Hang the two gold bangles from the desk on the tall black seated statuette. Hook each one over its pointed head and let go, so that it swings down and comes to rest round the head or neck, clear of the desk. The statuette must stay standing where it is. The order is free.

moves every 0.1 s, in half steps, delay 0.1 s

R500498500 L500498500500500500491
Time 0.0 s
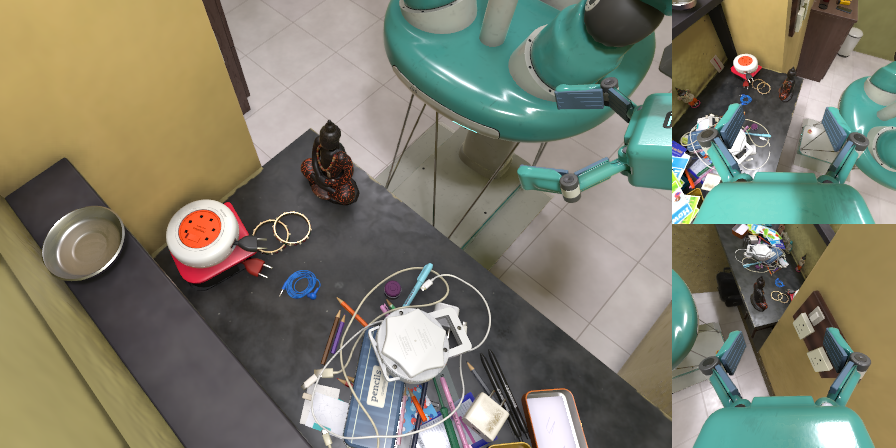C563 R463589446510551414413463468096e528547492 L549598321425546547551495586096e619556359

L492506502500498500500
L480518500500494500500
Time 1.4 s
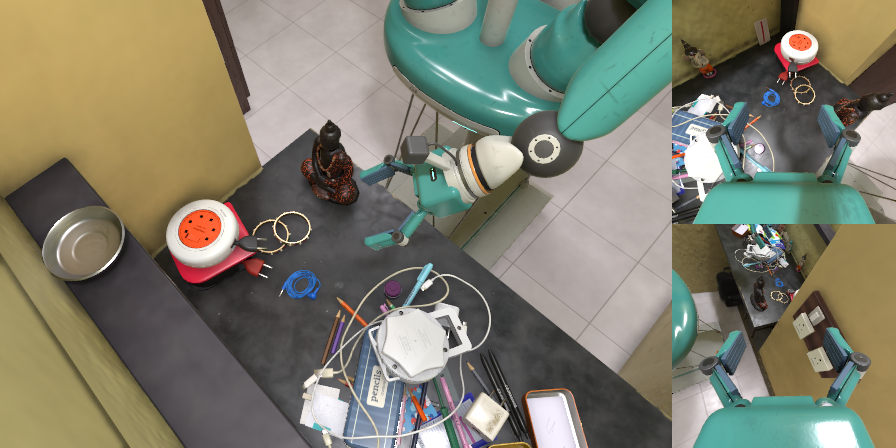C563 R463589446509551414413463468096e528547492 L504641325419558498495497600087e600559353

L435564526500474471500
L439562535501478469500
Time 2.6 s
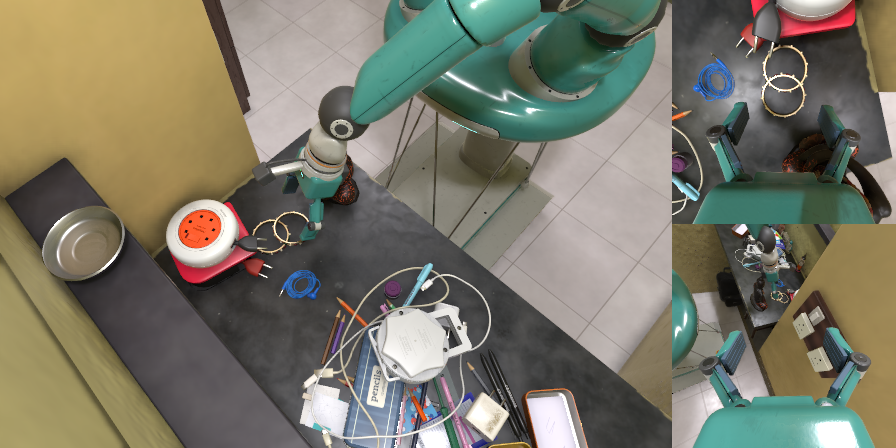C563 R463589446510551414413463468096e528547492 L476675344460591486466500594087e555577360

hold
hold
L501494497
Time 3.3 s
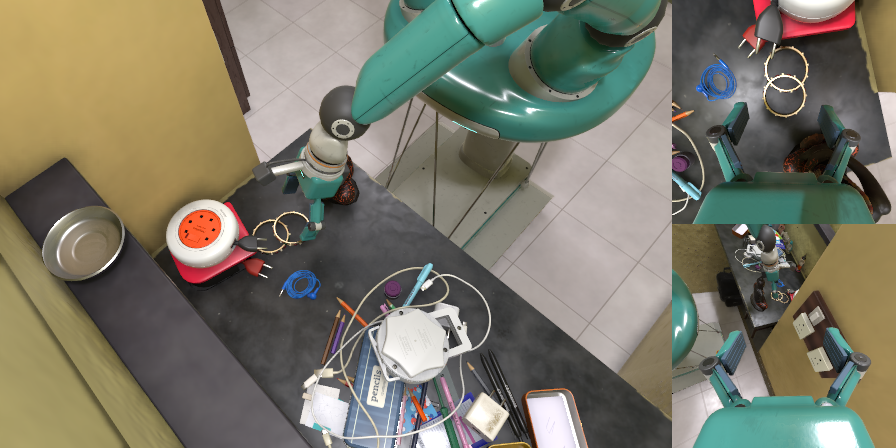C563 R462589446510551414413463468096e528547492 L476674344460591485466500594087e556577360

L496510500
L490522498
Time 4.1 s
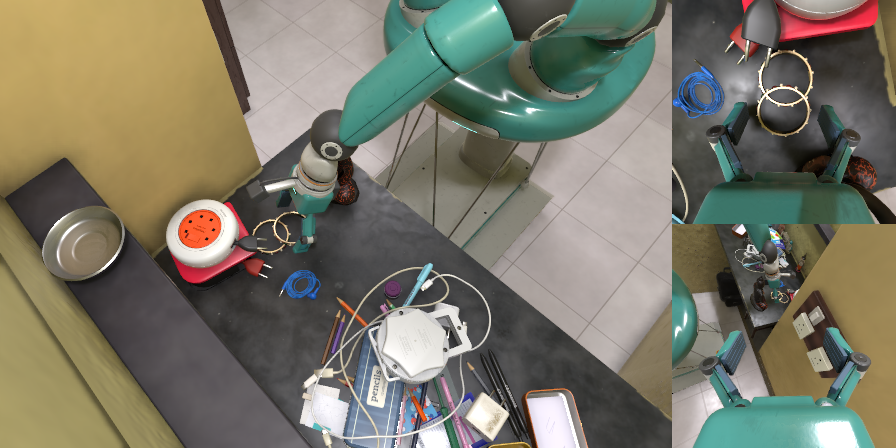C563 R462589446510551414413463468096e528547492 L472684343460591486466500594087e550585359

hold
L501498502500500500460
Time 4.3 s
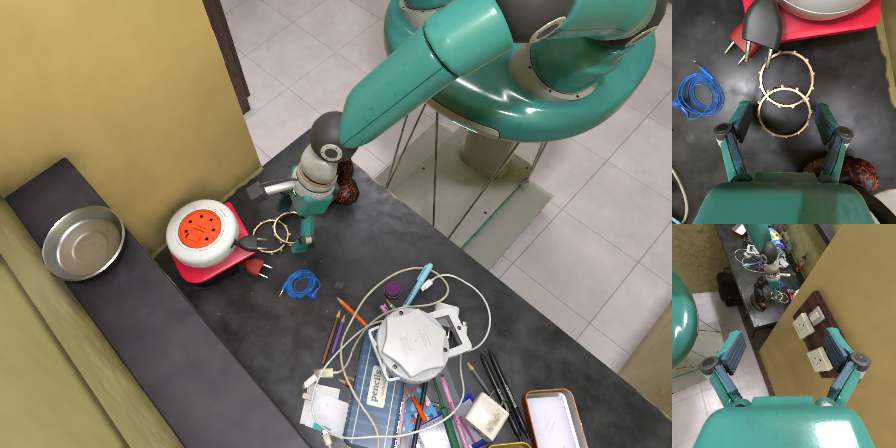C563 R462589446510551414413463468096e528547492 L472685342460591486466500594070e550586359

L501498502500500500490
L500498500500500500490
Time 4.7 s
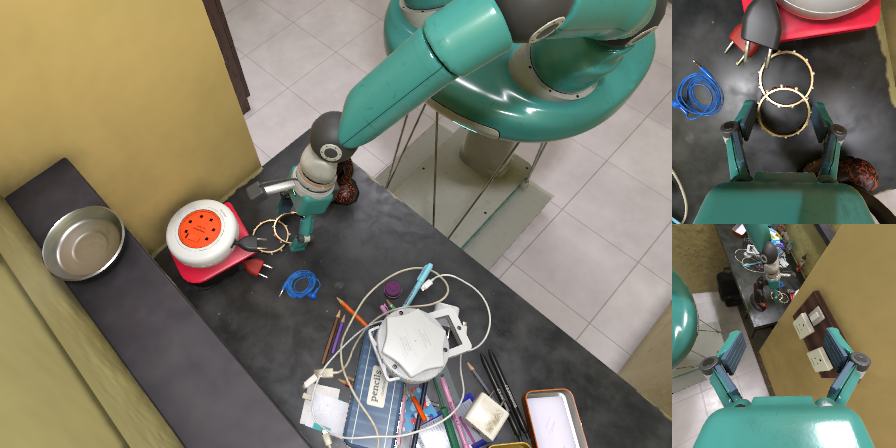C563 R463589446510551414413463468096e528547492 L472685342460591486466500594069e550586359

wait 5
L501498502
hold
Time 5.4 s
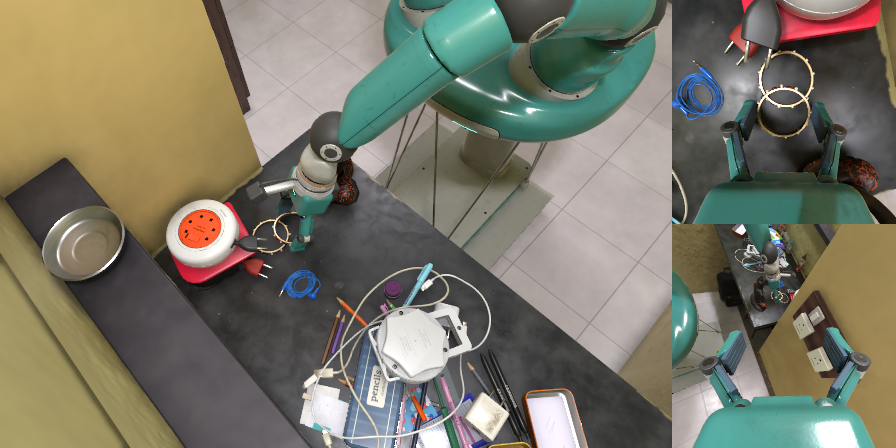C563 R463589446510551414413463468096e528547492 L472685342460591486466500594069e550586359

hold
hold
L503482505
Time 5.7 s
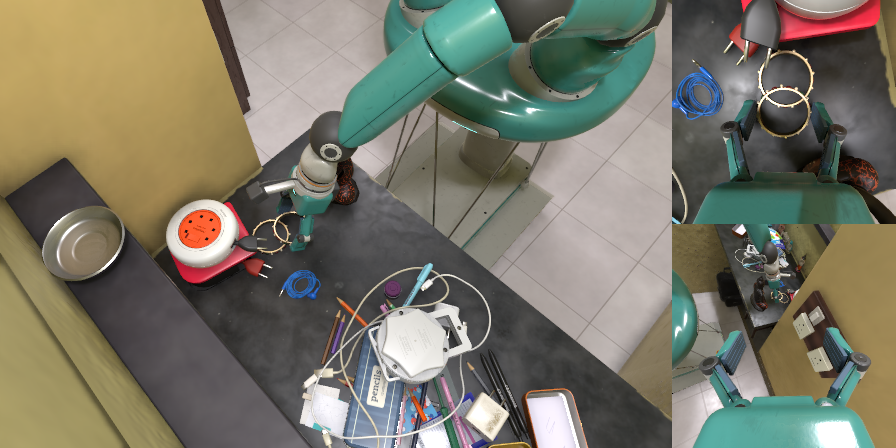C563 R463589446510551414413463468096e528547492 L472685343460591486466500594069e550586359

L509462509
L514430516
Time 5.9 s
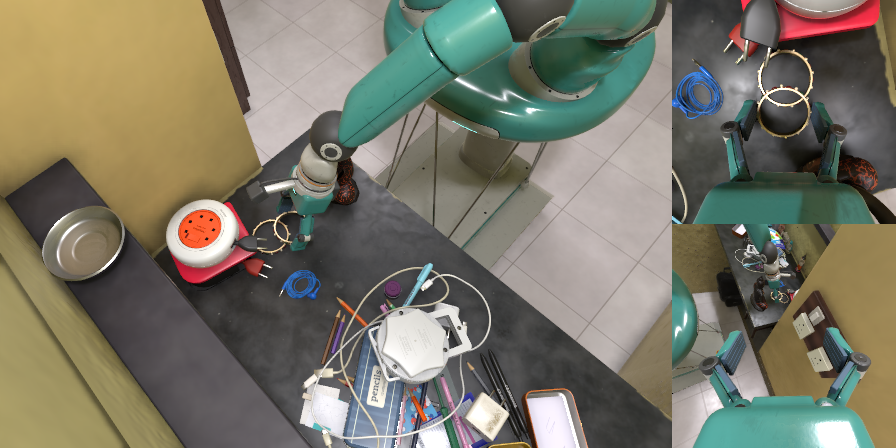C563 R462590446510551414413463468096e528547492 L472684343460591486466500594069e550585359

L520408519
L525394524499502498500
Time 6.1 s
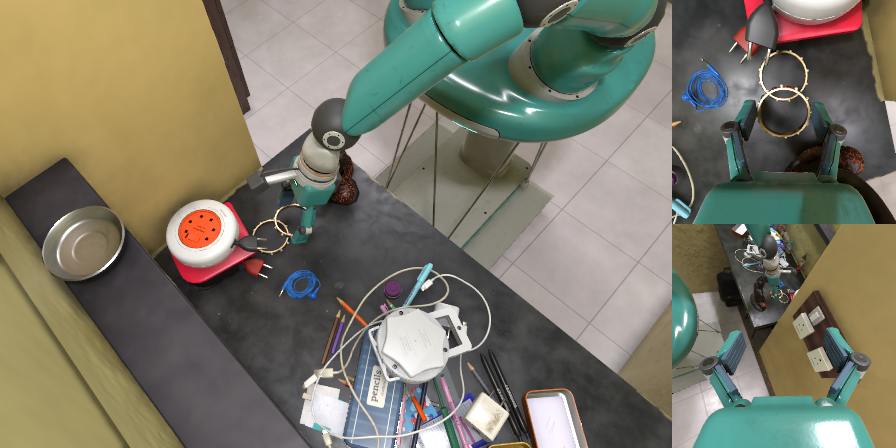C563 R462590446510551414413463468096e528547492 L473677344460590486466500594069e553580360

L525392526
L526394527501502497500
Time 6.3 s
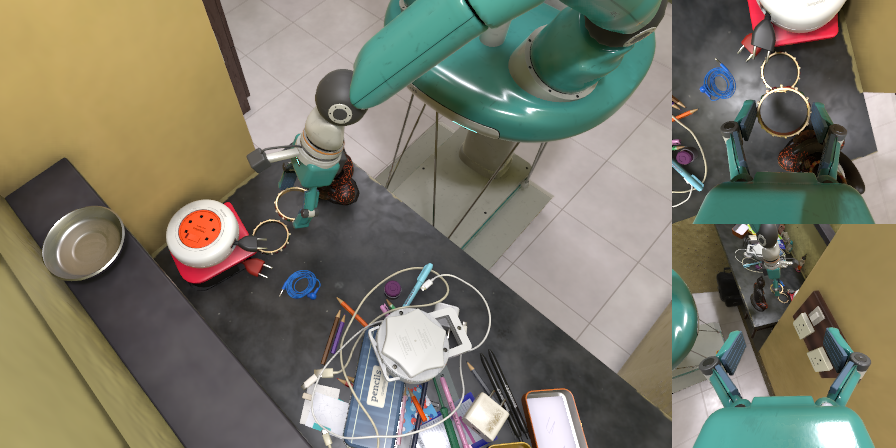C563 R463589446510551414413463468096e528547492 L476666347460590486467500594069e558573363

L528396531503502496500
L534400539
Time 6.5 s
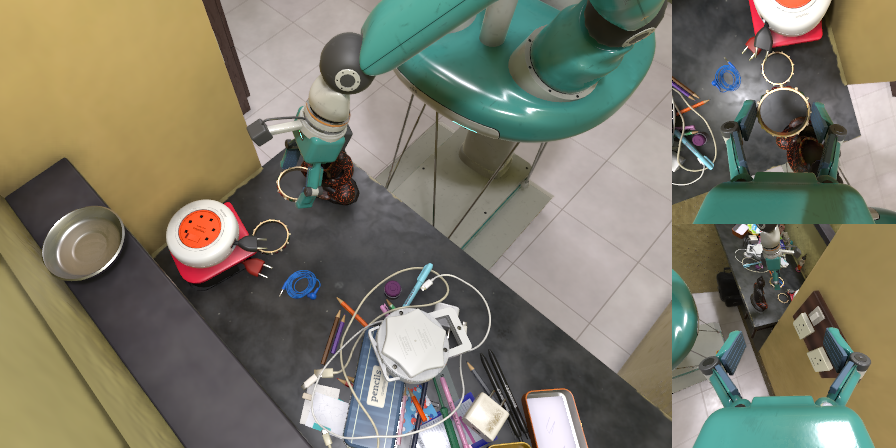C563 R462589446510551414413463468096e528547492 L479655350460591486467500594069e564566366

L537410546501502497500
L541442558
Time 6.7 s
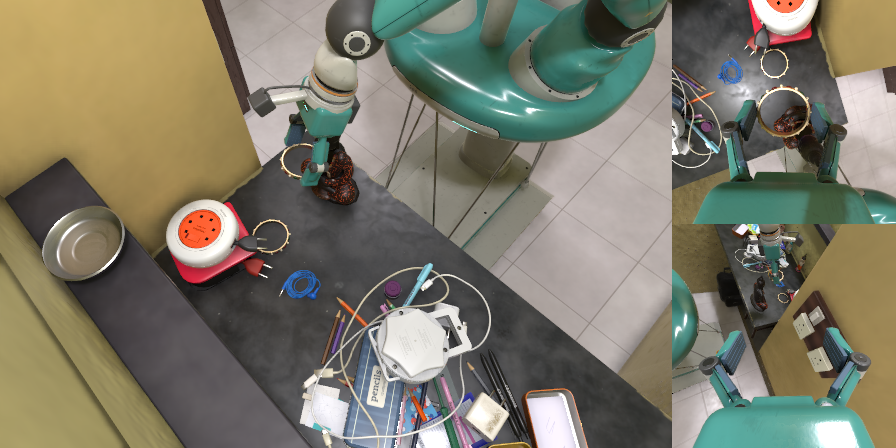C563 R462589446510551414413463468096e528547492 L482644354461591487468500595069e570561369

L539478563501502497500
L532502553
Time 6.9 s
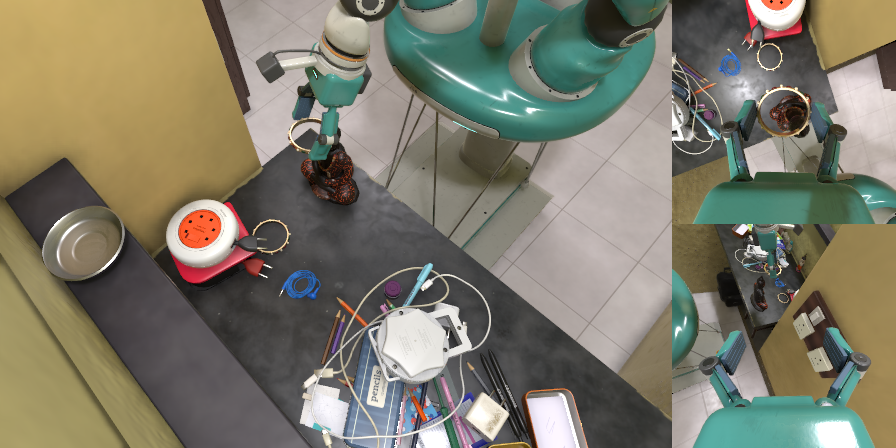C563 R463589446510551414413463468096e528547492 L488637361462591487468500595069e577555374

L522510538
L511508519
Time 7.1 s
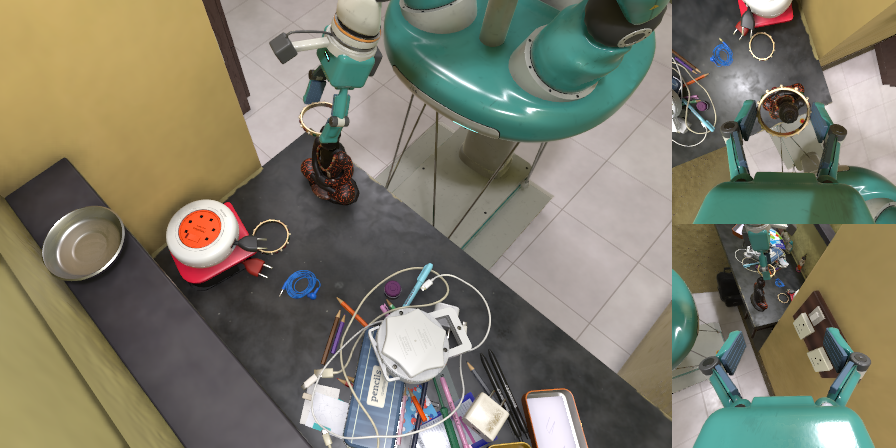C563 R463589446510551414413463468096e528547492 L490637366462592487469500595069e578554375

L505502506
hold
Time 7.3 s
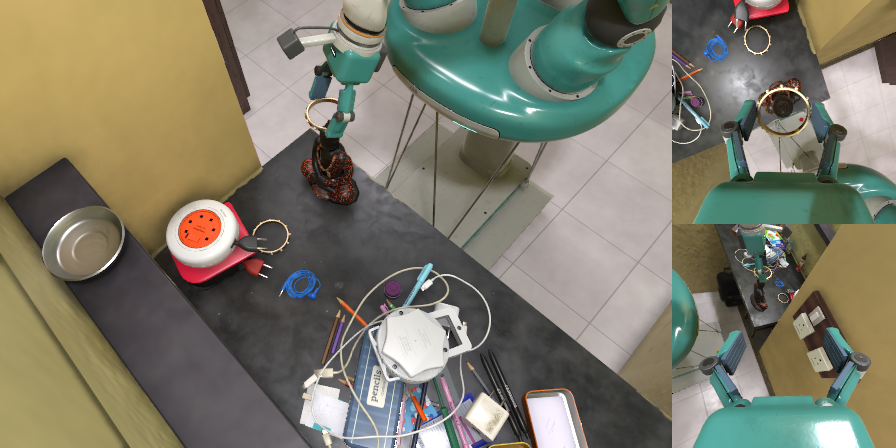C563 R463589446510551414413463468096e528547492 L492639368462592487469500595069e578554376

L500498500
L500500500
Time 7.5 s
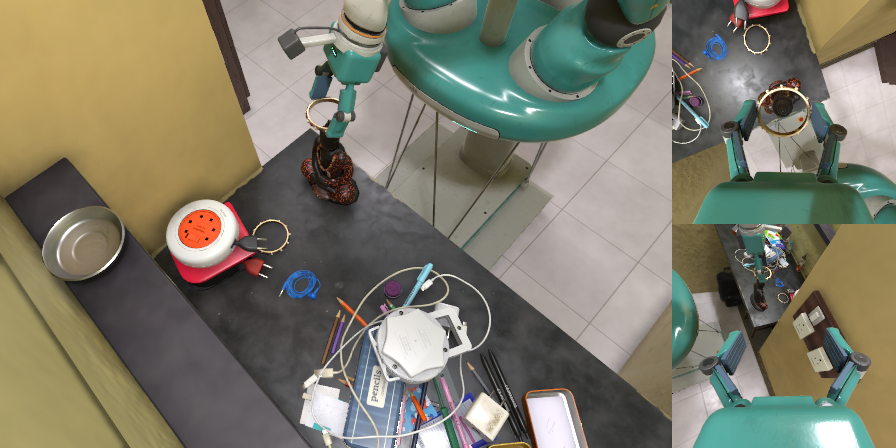C563 R463589446510551414413463468096e528547492 L492639368462592488469500595069e578554376

L500512500
L502526499
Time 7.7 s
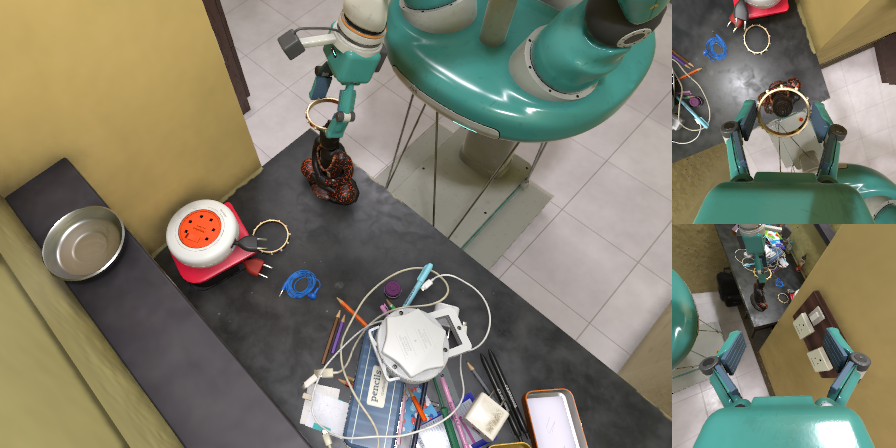C563 R463589446510551414413463468096e528547492 L492640368462592488469500595069e578554375

L502542499
L500552500
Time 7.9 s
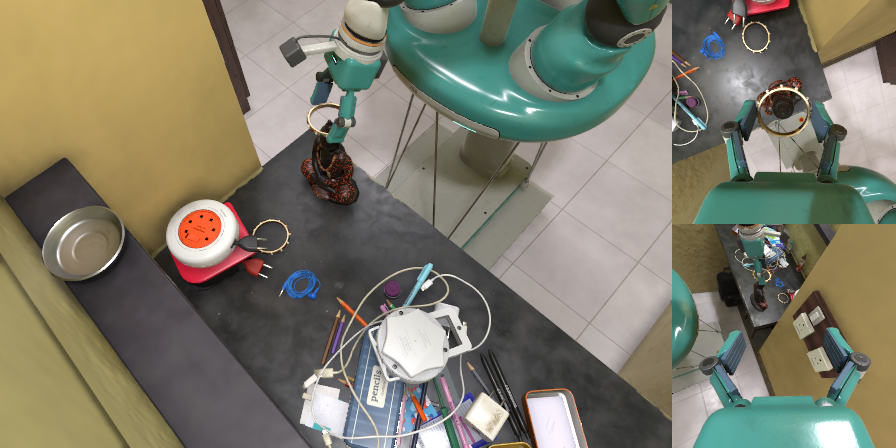C563 R463589446510551414413463468096e528547492 L492643368462592488469500595069e577554375

L500554500
L500550500
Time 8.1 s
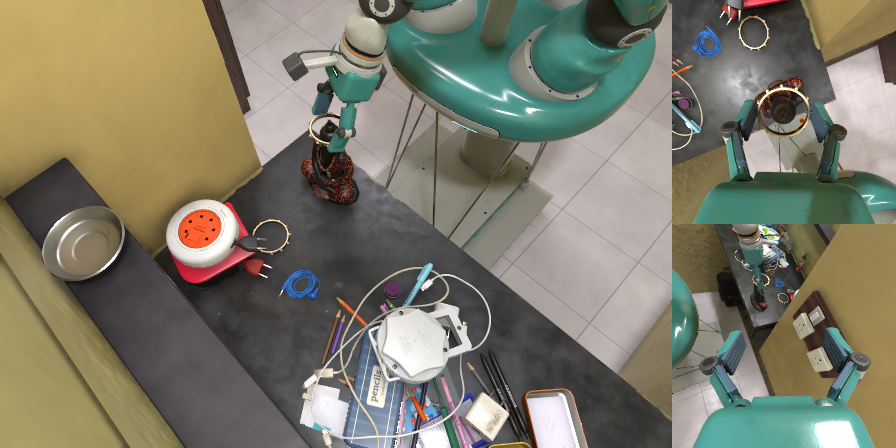C563 R462589446510551414413463468096e528547492 L492651368462592488469500595069e573557374

L503536501
L501520502500500500518
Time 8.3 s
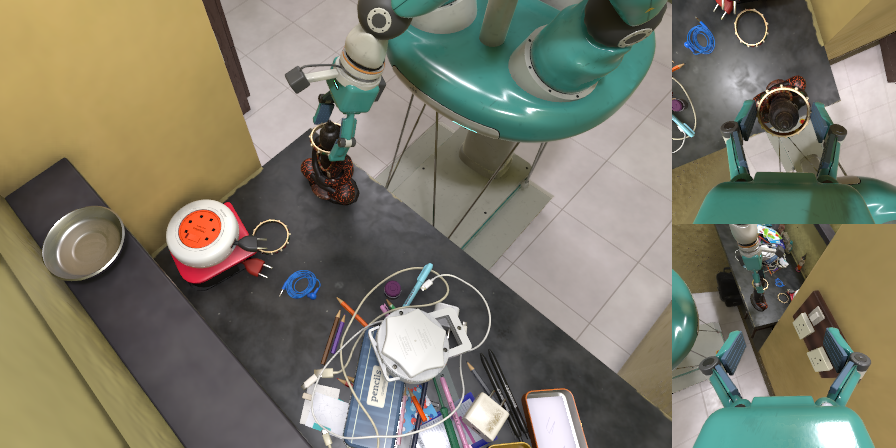C563 R462589446510551414413463468096e528547492 L492655368463592488469500595069e572558373

L501510502
hold
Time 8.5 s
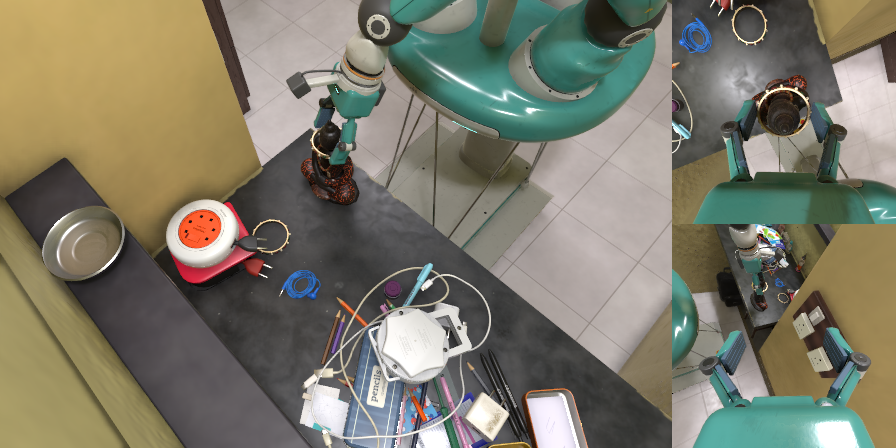C563 R463589446510551414413463468096e528547492 L492657368462592488469500595075e570559373

hold
hold
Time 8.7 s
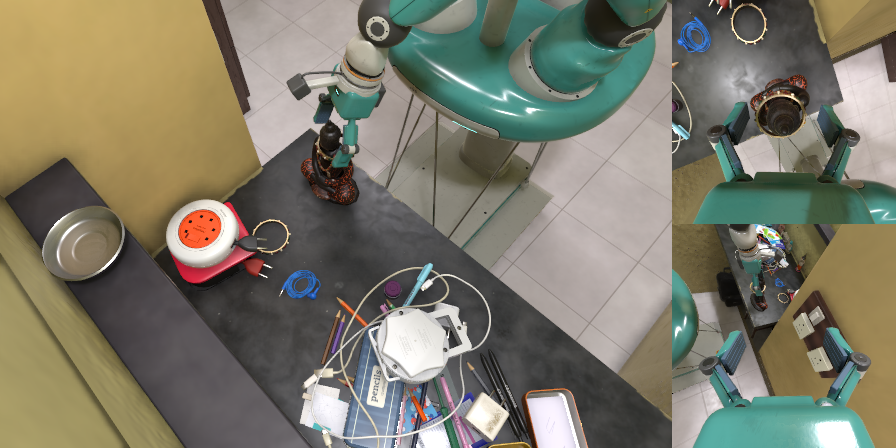C563 R463589446510551414413463468096e528547492 L492657368462592488469500595087e570559373

L500498500
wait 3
L498482496
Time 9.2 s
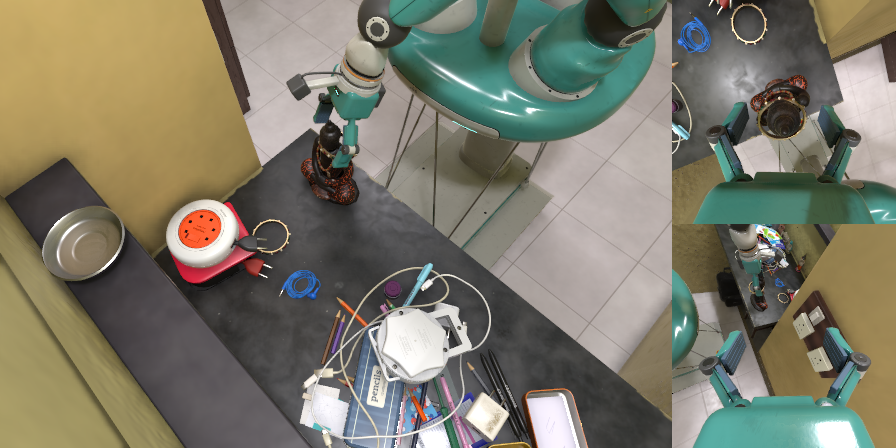C563 R463589446510551414413463468096e528547492 L492657368462592488469500595087e570559373

L490470489
L470470470
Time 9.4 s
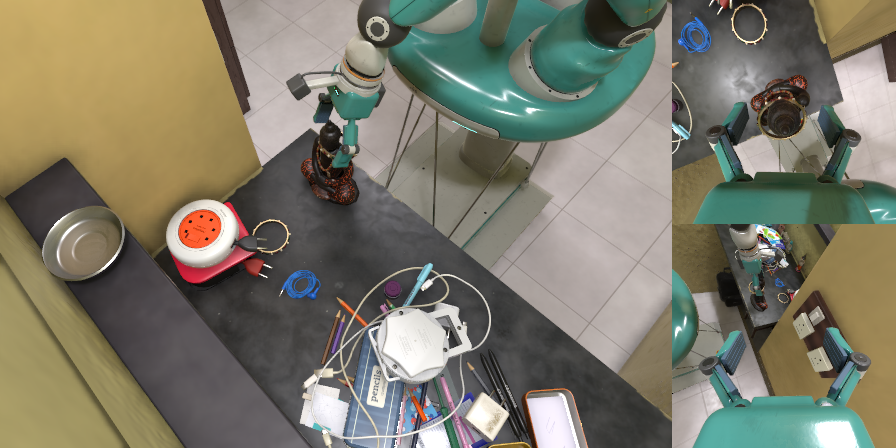C563 R462589446510551414413463468096e528547492 L492656368462592488469500595087e571558373

L450482451500498500500
L439506436499492503500
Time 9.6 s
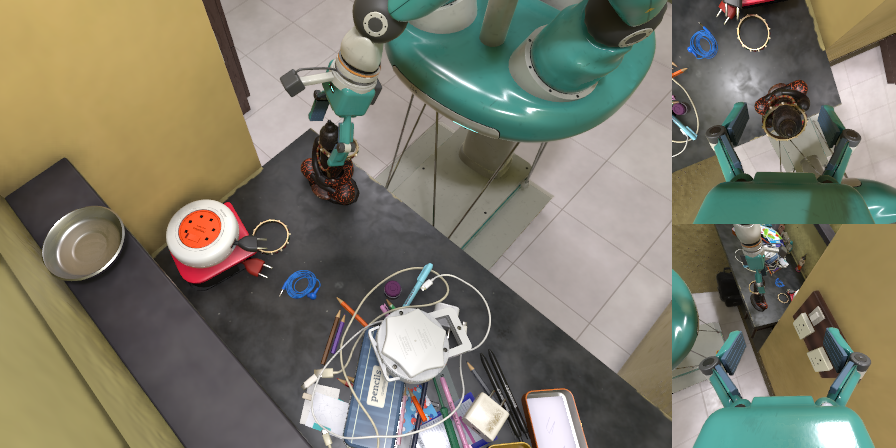C563 R463589447510551414413463468096e528547492 L489653365462592488469500595087e570559372

L435528433499484503500
L438548439497476504500
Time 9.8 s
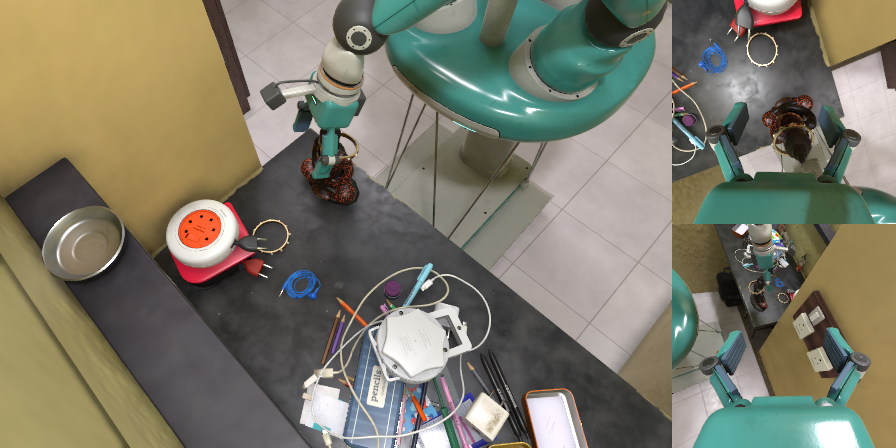C563 R462589446509551414413463468096e528547492 L480654356462592486465500594087e563566368

L443560445497472504500
L451570452498474505500
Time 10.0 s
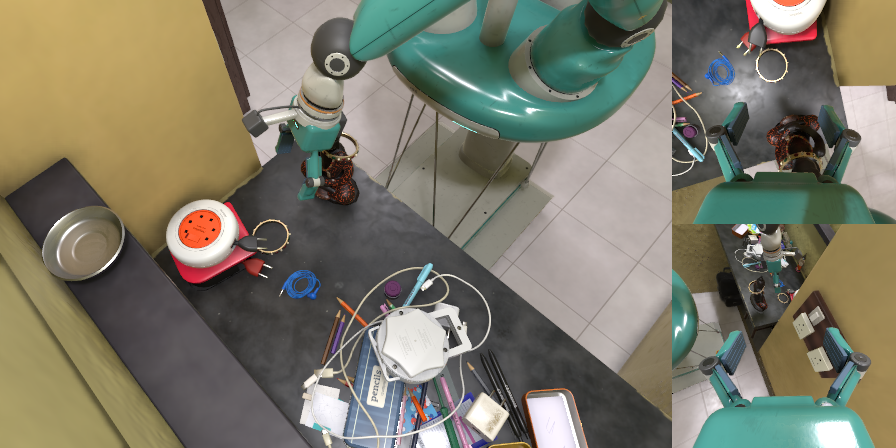C563 R463589446509551414413463468096e528547492 L474660350463591482456500590087e556573367

L460572462496478506500
L472558473497484504500
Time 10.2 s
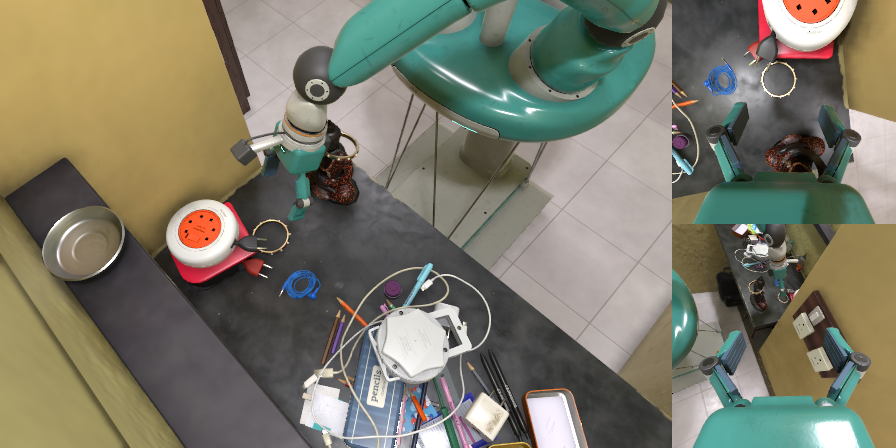C563 R462589446509551414413463468096e528547492 L470666346464591479450500587087e553576366

L482538486499490503500
L493518494
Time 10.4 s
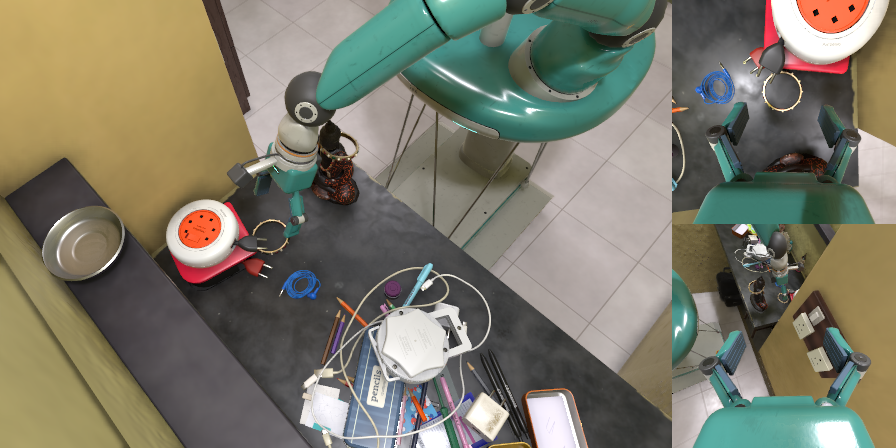C563 R462589446509551414413463468096e528547492 L467673343464590477445500583087e548582365

L499504498498500501500
hold
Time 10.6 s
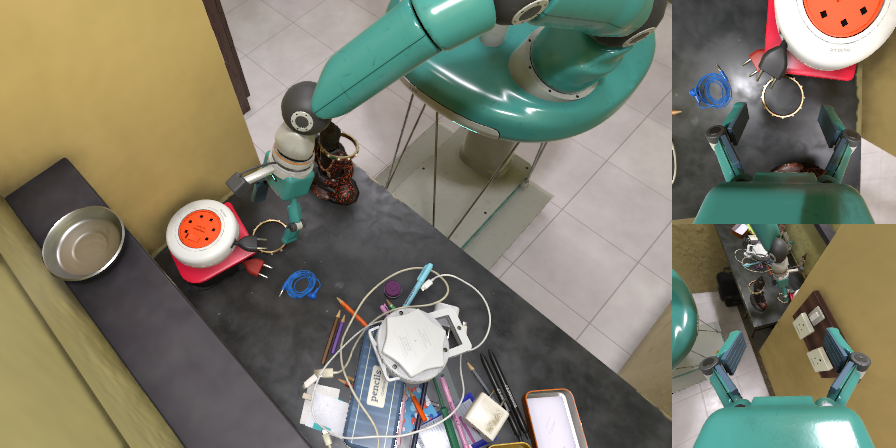C563 R462589446510551414413463468096e528547492 L466675342464590476443499582087e547584364

hold
hold
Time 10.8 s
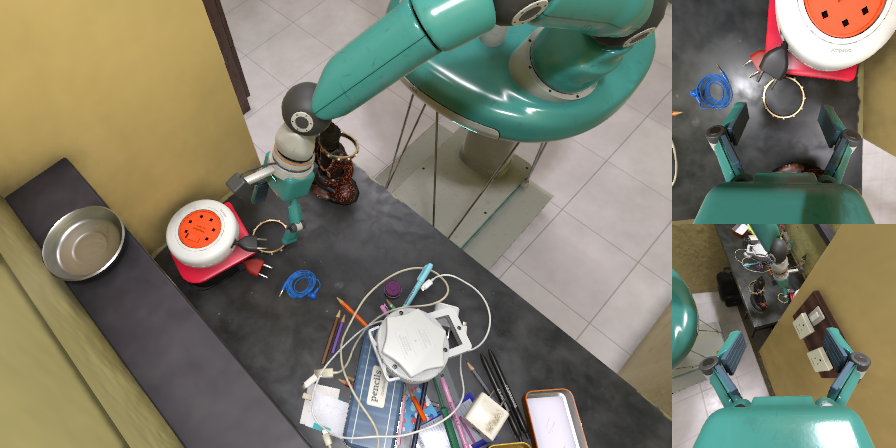C563 R463589446510551414413463468096e528547492 L466675342464590475443500582087e547584364

hold
L497508499
L493522494
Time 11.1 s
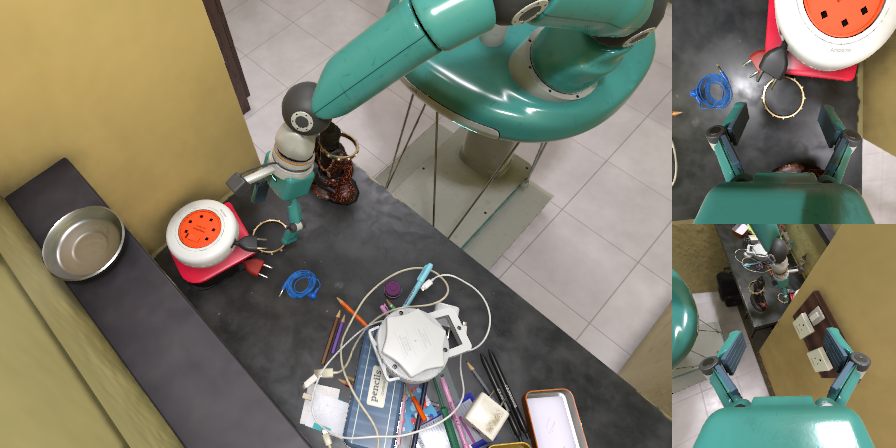C563 R463589446510551414413463468096e528547492 L465675342464590475443500582087e547584365

L487534491
L484538490
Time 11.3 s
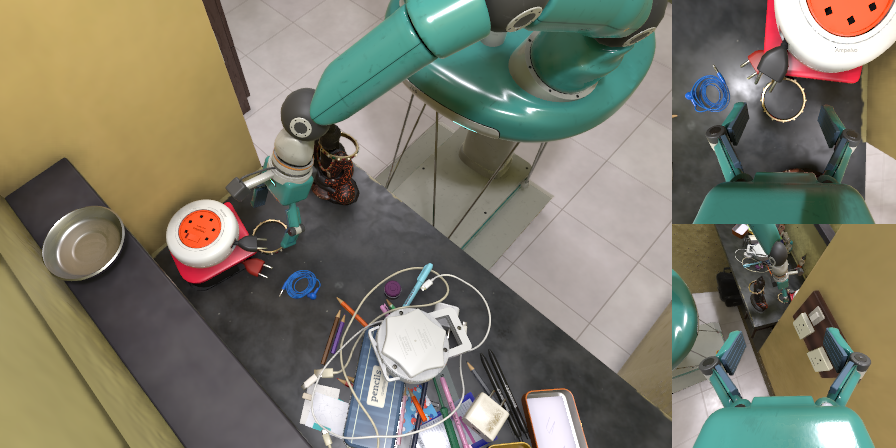C563 R463589446510551414413463468096e528547492 L464679341464590475443500582087e546586364

L488530493
L493516494500500500460
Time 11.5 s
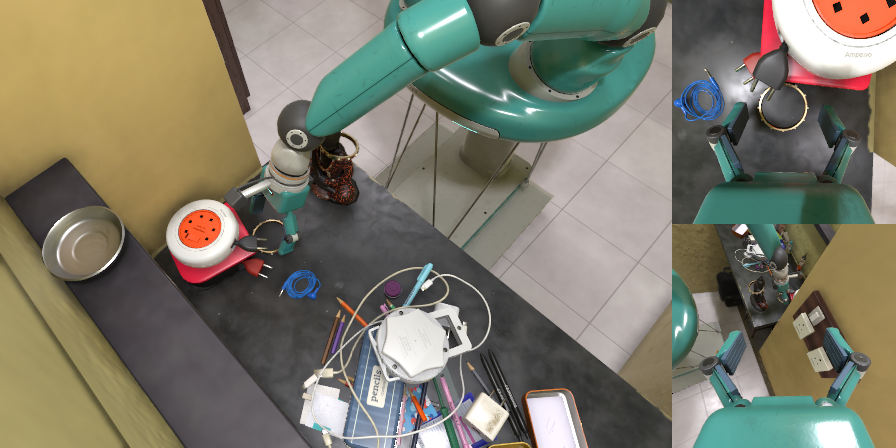C563 R462589446510551414413463468096e528547492 L463683340464590476443500583087e544590364

L496506497500500500460
L500502500500500500460
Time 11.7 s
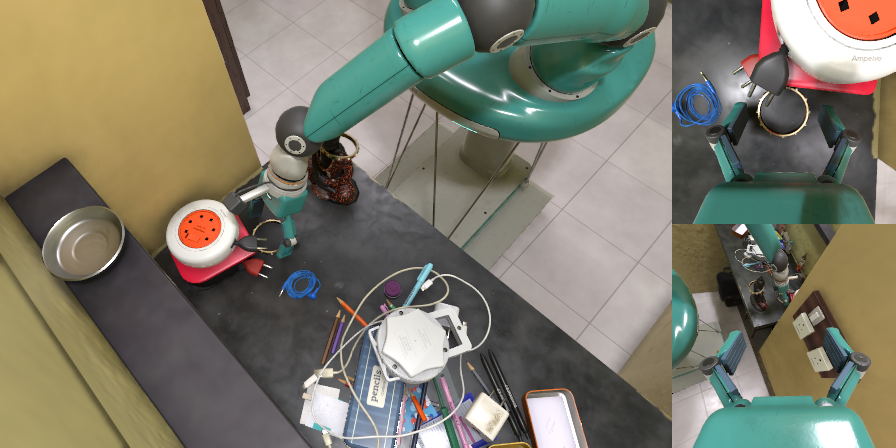C563 R462589446510551414413463468096e528547492 L462684339464590476444500583087e543593363

L500500500500500500460
L500498500500500500460
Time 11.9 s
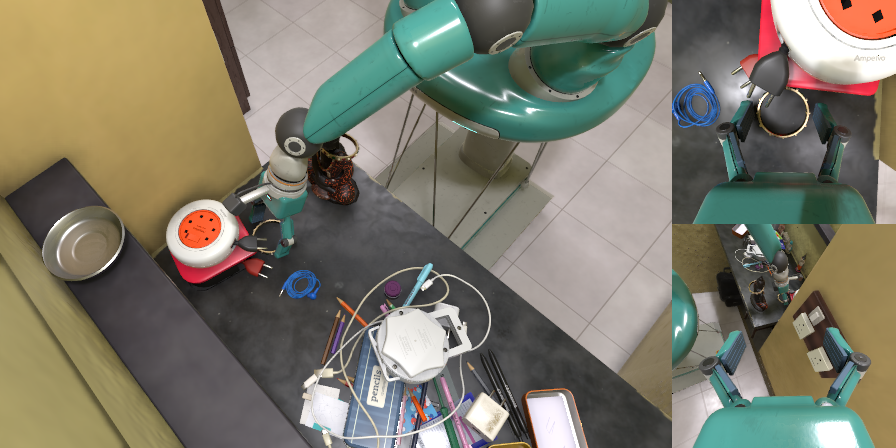C563 R462589446510551414413463468096e528547492 L462685339464590476444500583071e542593363

L500498500500500500490
L500498500500500500490
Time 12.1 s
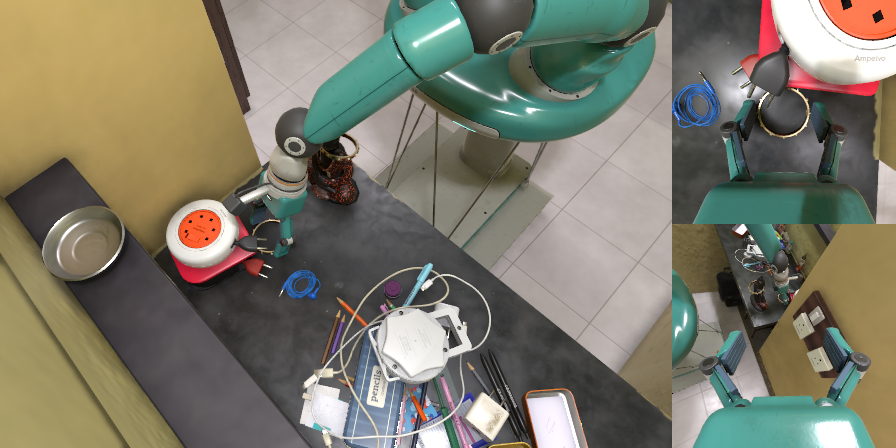C563 R463589446510551414413463468096e528547492 L462685339464590476443500582070e542593363

L500498500500500500490
hold
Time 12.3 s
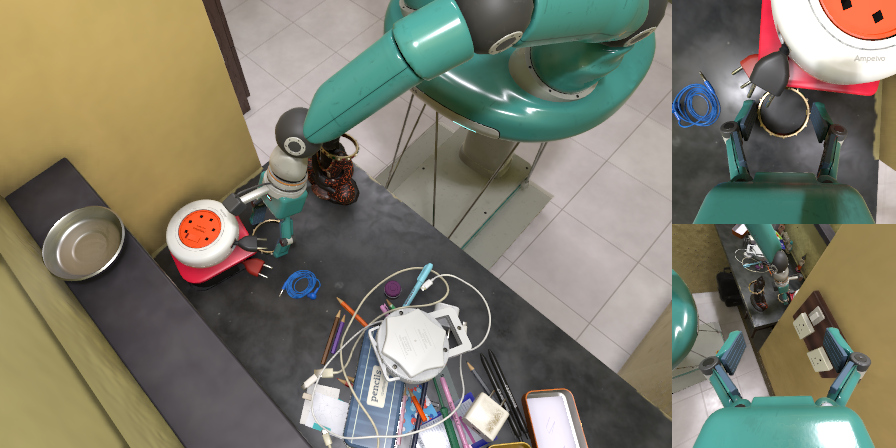C563 R463589446510551414413463468096e528547492 L462685339464590476444500583069e542593363

hold
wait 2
L503488512
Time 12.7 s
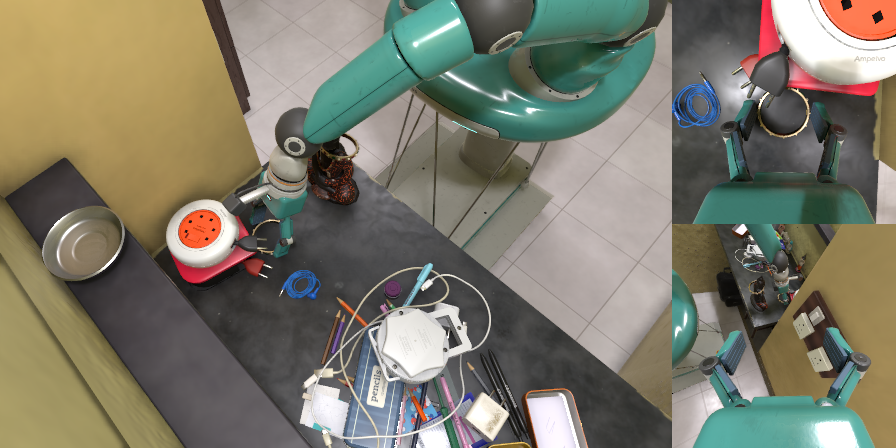C563 R463589446510551414413463468096e528547492 L462685339464590476443500583069e542593363

L507476525
L505452539
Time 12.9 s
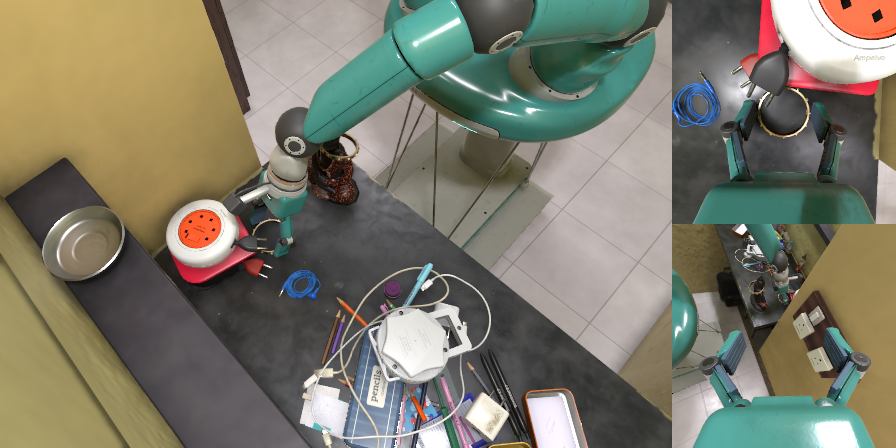C563 R462589446510551414413463468096e528547492 L462684340464590476443500583069e543592364

L504430547500502500500
L510412540500506500500
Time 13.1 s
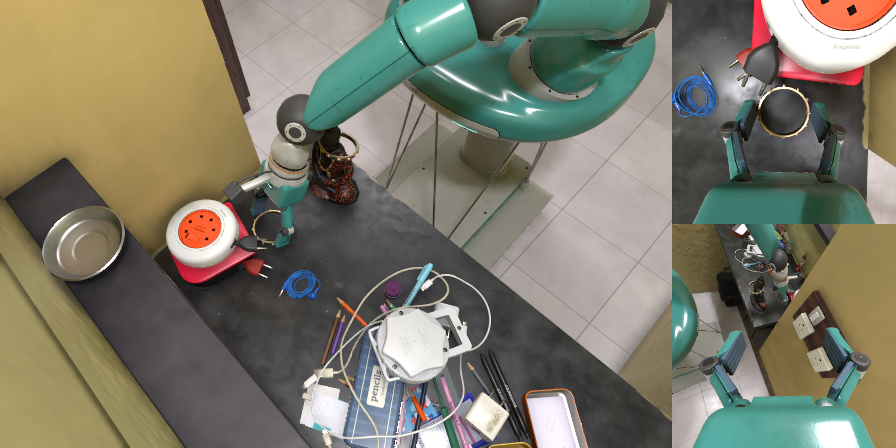C563 R462589446510551414413463468096e528547492 L463678345464590475444500583069e545585367

L517404527501510497500
L525398519501514497500
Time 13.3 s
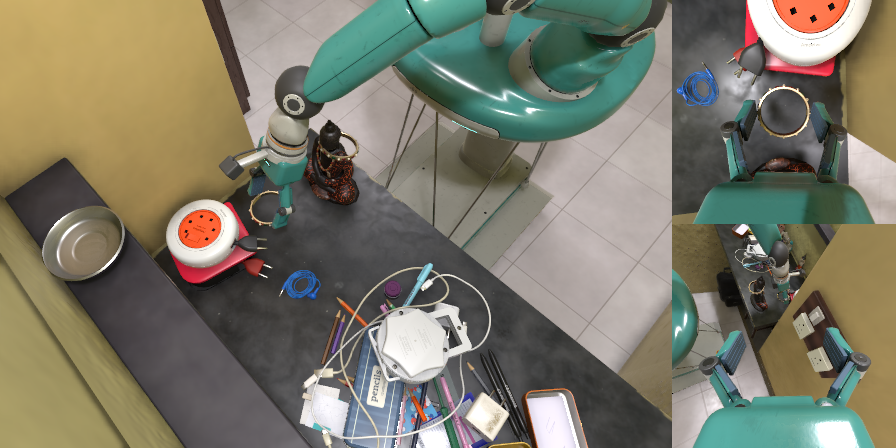C563 R462590446510551414413463468096e528547492 L463671349464590476445500584069e546582368

L532400516503518496500
L542404518503518496500
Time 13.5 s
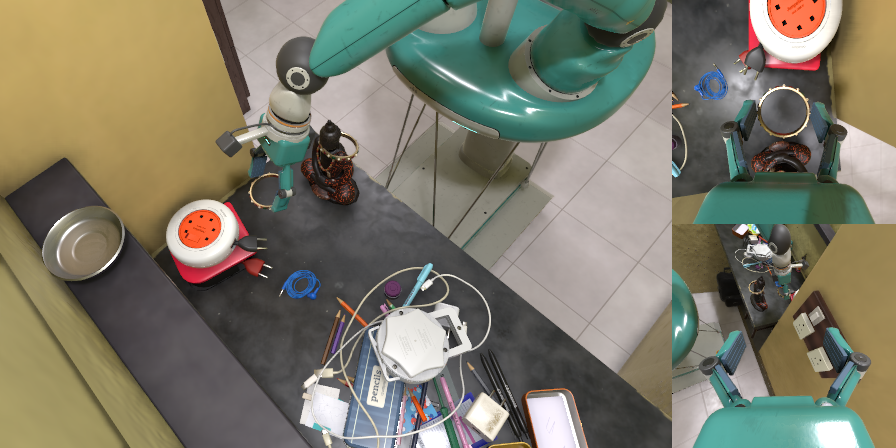C563 R462589446510551414413463468096e528547492 L467658351463590479451501587069e554572370

L549410523503518496500
L557420533501518497500
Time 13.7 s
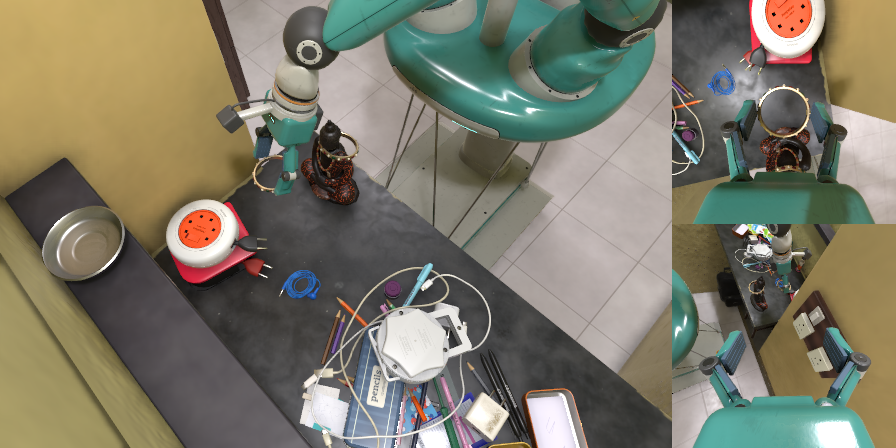C563 R462589446510551414413463468096e528547492 L470650353463591481455500589069e558569370

L566434542501518497500
L572458550501514497500
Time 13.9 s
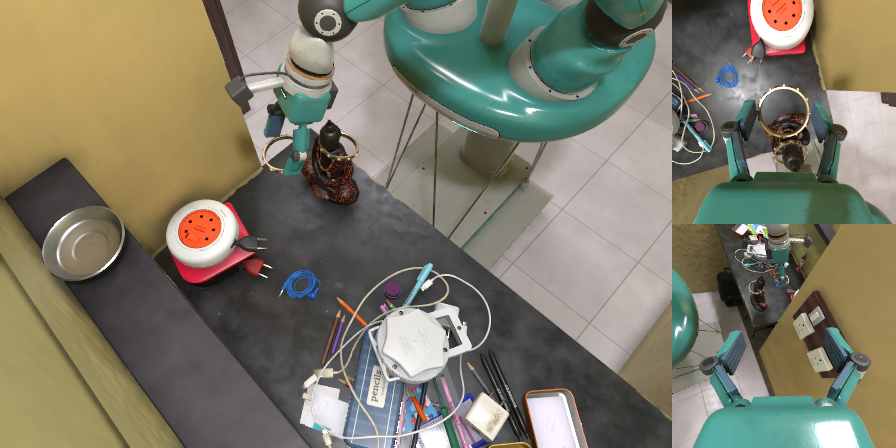C563 R462589446510551414413463468096e528547492 L478640357462591485463500593069e569559373

L571482553501510497500
L554500543
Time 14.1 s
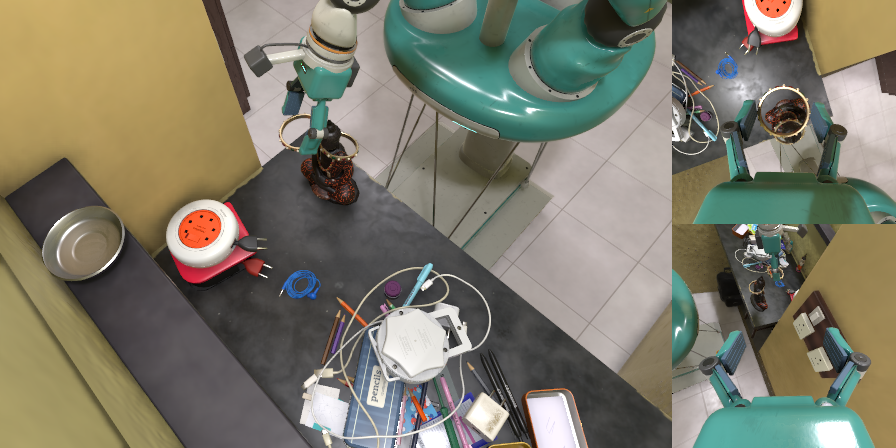C563 R463589446510551414413463468096e528547492 L486636363462591487467500595069e576555375

L533506528
L516506515
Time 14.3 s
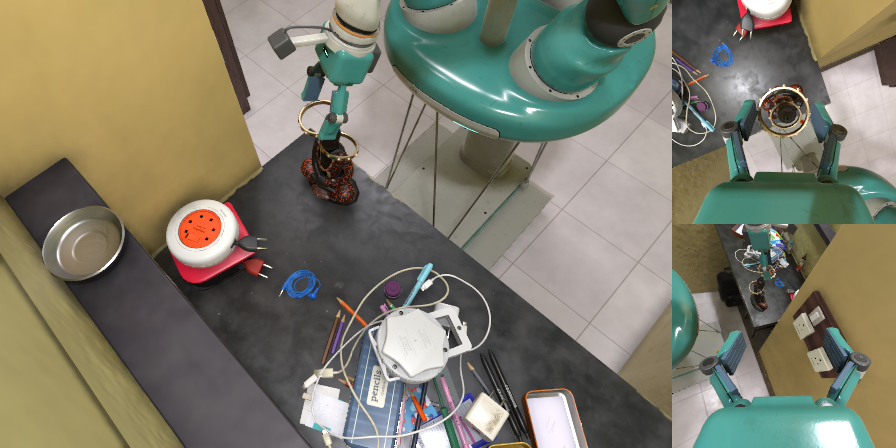C563 R463589446510551414413463468096e528547492 L490636366462591487469500595069e578554375

hold
hold
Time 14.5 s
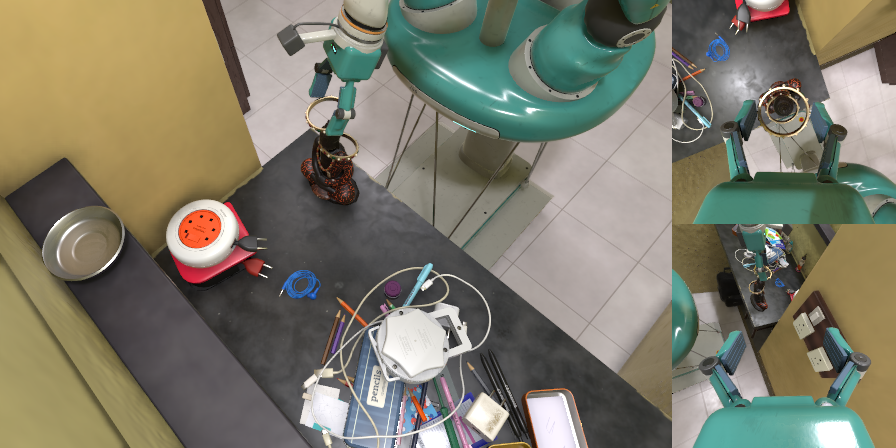C563 R462589446510551414413463468096e528547492 L492637368462592487469500595069e579553376

L500498500
L500500500
L500510500
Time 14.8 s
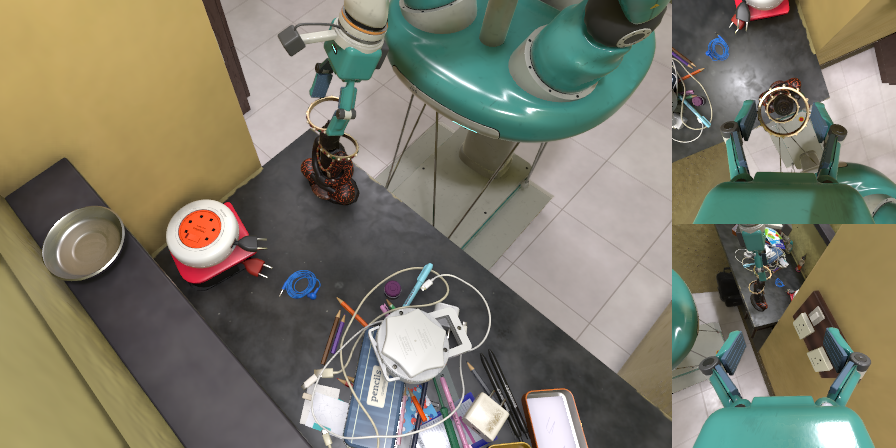C563 R463589446510551414413463468096e528547492 L492637368462592487469500595069e579553376

L500524500
L500540500
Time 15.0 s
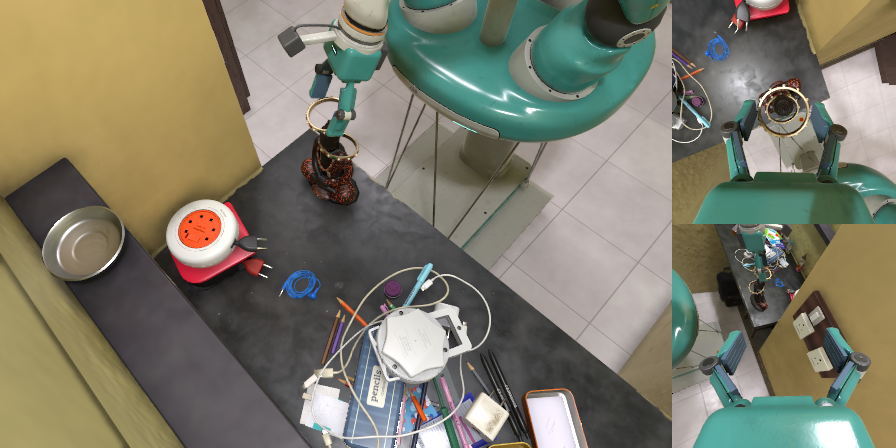C563 R463589446510551414413463468096e528547492 L492638368462592487469500595069e579553376

L501550502
L501550502
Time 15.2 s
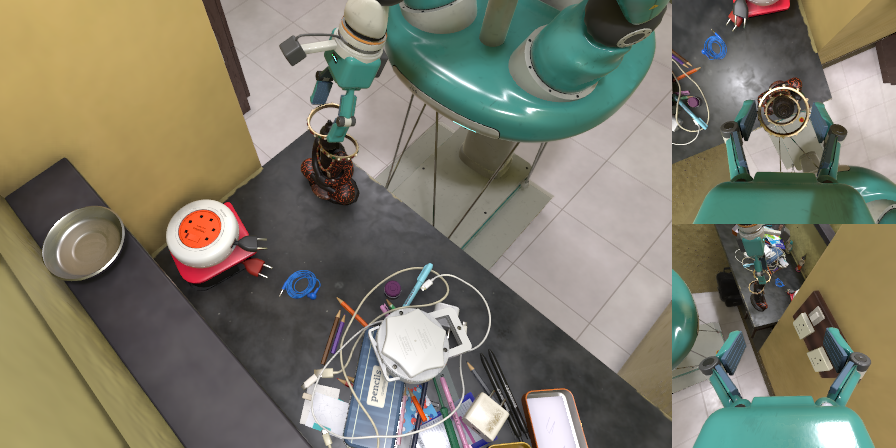C563 R463589446510551414413463468096e528547492 L492644368462592487469500595069e576555375

L501546502
L500532500
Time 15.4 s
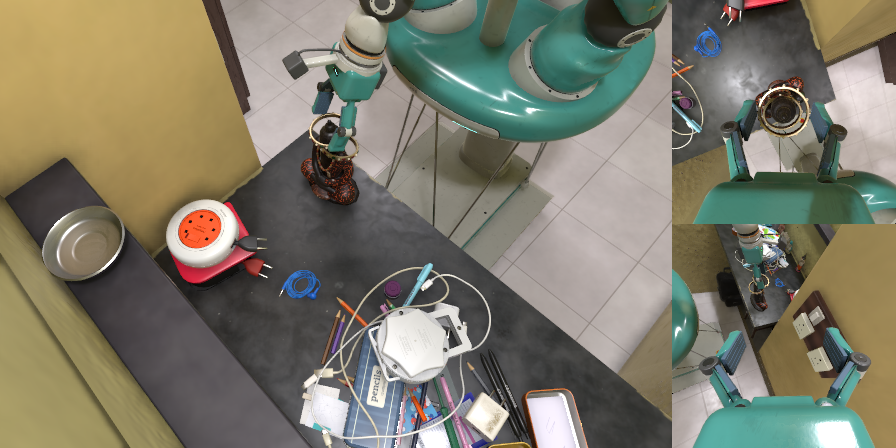C563 R463589446510551414413463468096e528547492 L492650368462592487469500595069e573557374

L500520500500500500518
L502508499
